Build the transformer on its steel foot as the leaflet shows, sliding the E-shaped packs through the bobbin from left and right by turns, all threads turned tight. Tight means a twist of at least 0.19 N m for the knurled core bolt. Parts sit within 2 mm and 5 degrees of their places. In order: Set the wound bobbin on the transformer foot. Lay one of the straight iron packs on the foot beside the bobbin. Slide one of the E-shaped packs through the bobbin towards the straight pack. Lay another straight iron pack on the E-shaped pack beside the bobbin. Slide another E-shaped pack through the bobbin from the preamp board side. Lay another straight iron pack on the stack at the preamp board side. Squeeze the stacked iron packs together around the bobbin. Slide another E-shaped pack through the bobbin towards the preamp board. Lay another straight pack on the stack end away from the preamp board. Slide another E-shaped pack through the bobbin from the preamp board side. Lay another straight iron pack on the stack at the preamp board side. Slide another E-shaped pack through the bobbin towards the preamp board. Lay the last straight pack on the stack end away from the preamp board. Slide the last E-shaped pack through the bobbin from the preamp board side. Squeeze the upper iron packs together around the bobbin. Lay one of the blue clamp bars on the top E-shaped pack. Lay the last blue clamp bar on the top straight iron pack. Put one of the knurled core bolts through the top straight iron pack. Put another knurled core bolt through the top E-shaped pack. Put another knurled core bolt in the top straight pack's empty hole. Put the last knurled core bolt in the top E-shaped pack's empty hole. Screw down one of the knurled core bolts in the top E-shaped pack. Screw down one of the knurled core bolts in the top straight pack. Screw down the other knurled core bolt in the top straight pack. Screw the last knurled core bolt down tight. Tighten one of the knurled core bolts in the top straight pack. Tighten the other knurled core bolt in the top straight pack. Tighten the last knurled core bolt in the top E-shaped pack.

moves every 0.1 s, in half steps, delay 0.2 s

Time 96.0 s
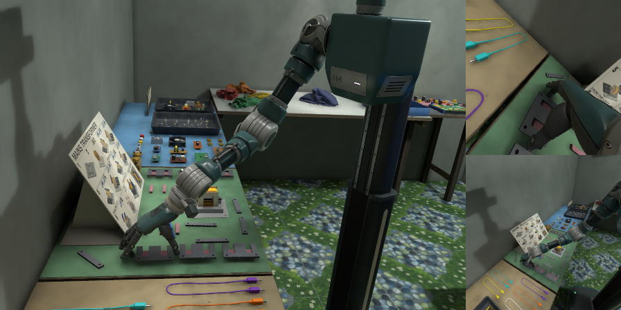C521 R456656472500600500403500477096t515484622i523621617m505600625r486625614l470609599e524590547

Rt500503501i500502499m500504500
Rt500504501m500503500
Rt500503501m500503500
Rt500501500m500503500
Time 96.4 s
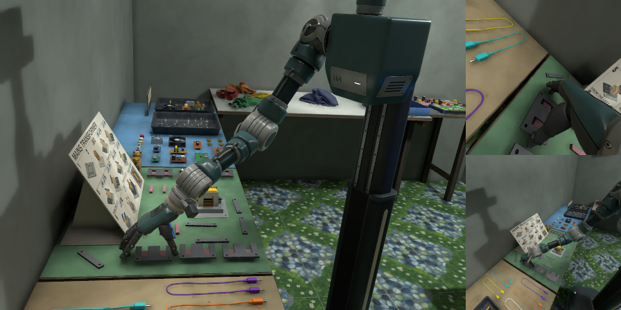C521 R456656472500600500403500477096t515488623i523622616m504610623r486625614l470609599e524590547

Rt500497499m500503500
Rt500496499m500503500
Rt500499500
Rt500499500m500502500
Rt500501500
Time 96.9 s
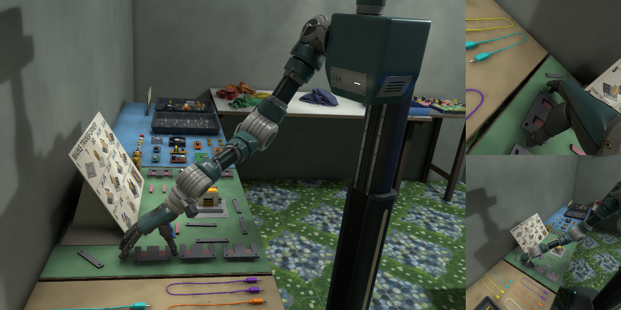C521 R456656472500600500403500477096t515487623i523624615m504615624r486625614l470609599e524590547

R503496501
R503484501
R502470499
R502464499t500501501
R502468499
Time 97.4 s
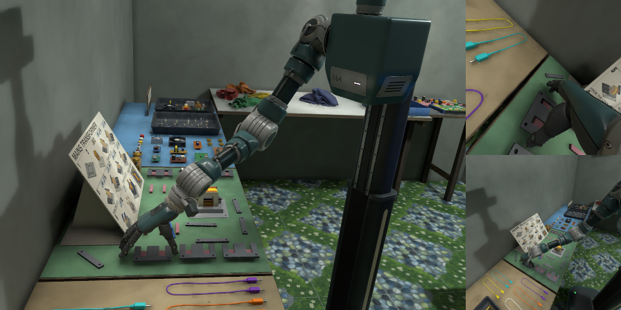C521 R456655472500600500403500477096t515488623i523624615m504616624r486625614l470609599e524591548

R502480499t500500501
hold
Rt500499500
hold
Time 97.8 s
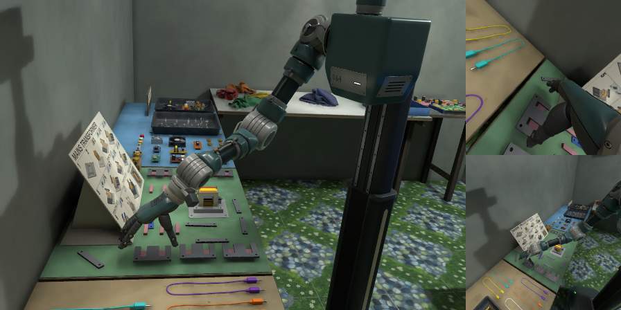C521 R456649472500600500403500477096t515489623i523624615m504616624r486625614l470609599e523591549

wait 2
R504498505500502500500
R505498509500504500500
R505500509
hold
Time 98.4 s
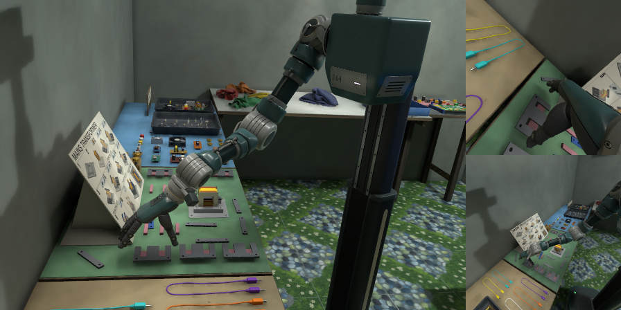C521 R456648472500600500403500477096t515488623i523624615m504616624r486625614l470609599e523591549

hold
hold
R502498499i498484508m500490502r502486506l502495503
hold
R502498499i498487506r501486505
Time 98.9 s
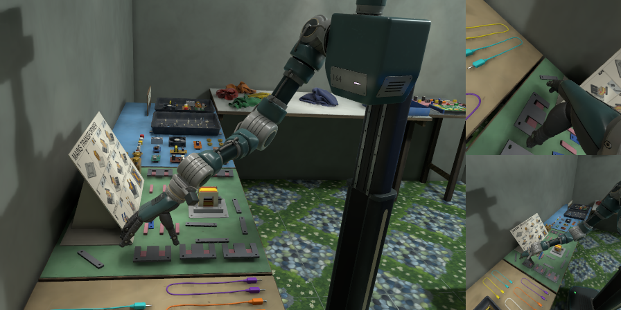C521 R457649474500600500402500479096t515488623i523624615m504616624r486625614l470609599e524591550

Ri499494502
hold
Rr500499501
Ri500499501
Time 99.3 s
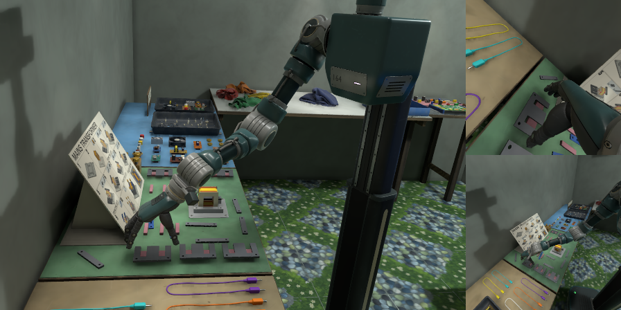C521 R457649474500600500402500478096t515488623i521607624m504607625r487608621l472602604e524591550

Ri500499501
Ri500501500
Ri500501500
hold
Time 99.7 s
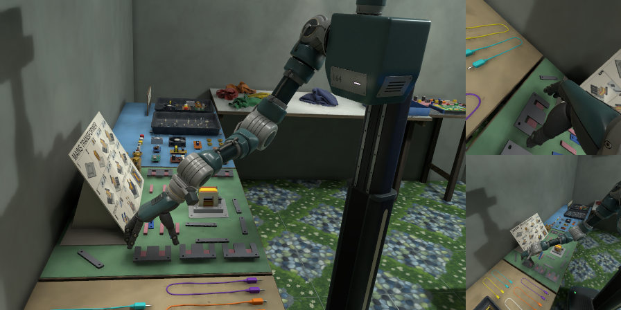C521 R457649473500600500402500478096t515488623i521605624m504606626r487607622l472602604e524591550

R503506497t500502501i500498501m500497500r500497500l500501499
R504518494501502502500
R504524492
R504524494
R503520497
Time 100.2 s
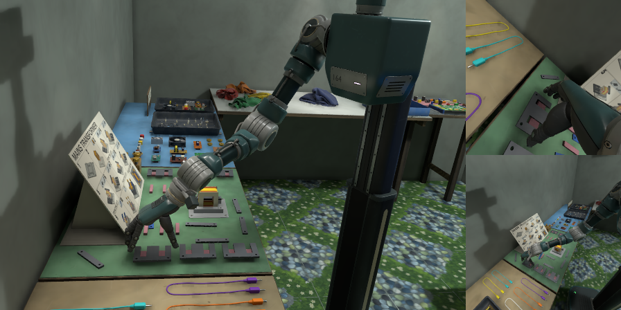C521 R457651473500600501402500479096t515490624i521603625m504604625r487604622l473600605e524591549

R504518499
R502512499
hold
hold
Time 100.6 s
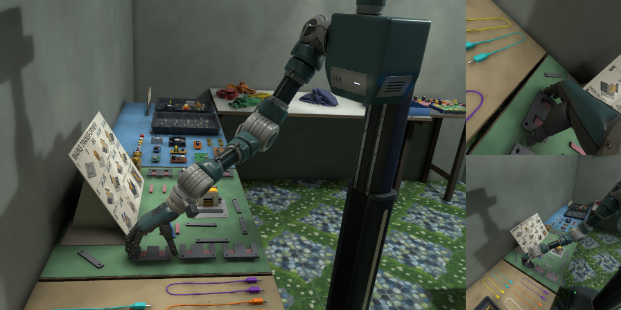C521 R457656472499600501402500479096t515490624i521603625m504604625r487604622l473599605e525591547

hold
Rt501499499i501505498m500494500r499509497l499503499
Rt501503501i502504499
Rt501501501m500495500r499509497l499503499
Rt500497500i501504499m499494500r499509496l498505497
Rt500497499i500506498m499493500r499508496
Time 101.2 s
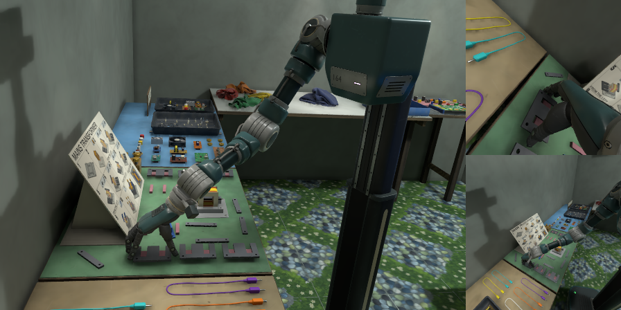C521 R457656472500600501402500479096t516490623i522606624m504600625r487611620l472601604e525591547

Rt500498499m499492500r500506497l499503498
Rt501497499i500505498m500493500l499503498
Ri500507496m500495500r500502500
Rt500498499i500506497m501498500r500502500
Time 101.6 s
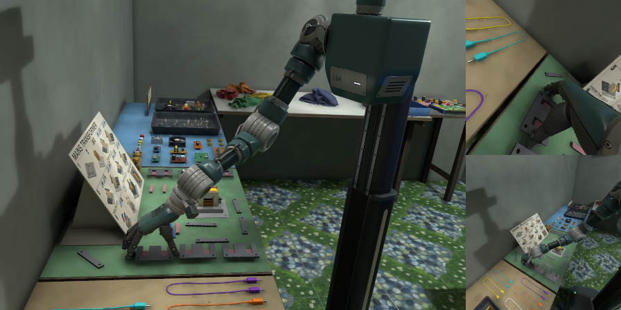C521 R457656472500600501402500479096t516487623i523611622m503596625r486621615l471604603e525591547

Rt500498499i500504498m502500500r500502499
Ri500504498m502503500r500502499
Rt500499500i500504498m502504500
Rt500502501i500504498m501505500
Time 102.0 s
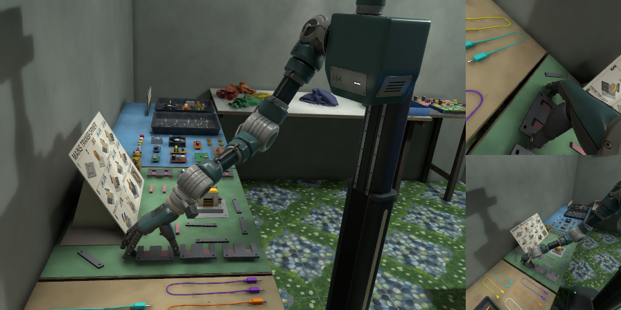C521 R457656472499600501402500479096t517485622i523617619m504595625r486624615l471604602e525591547

Rt500503501i500504498m499501500l500503498
Rt499502500m498507499
Rt498501501m499509499
Rt498505502i501502499m500509499l499503498
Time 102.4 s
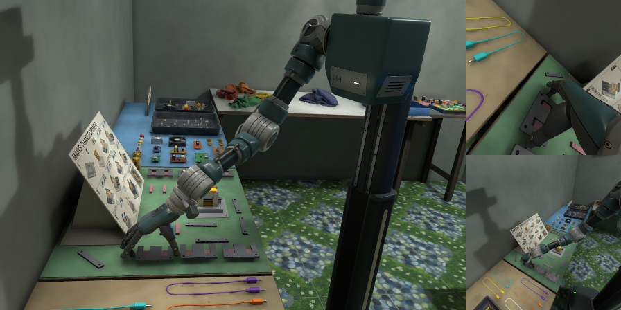C521 R457656472500600501402500479096t517486622i523622616m505600625r486625614l471605602e525591547

Rt499504501m500507499
Rt499502501m500505500
Rt500502501m500504500l499503498
Rt500504502m500504500
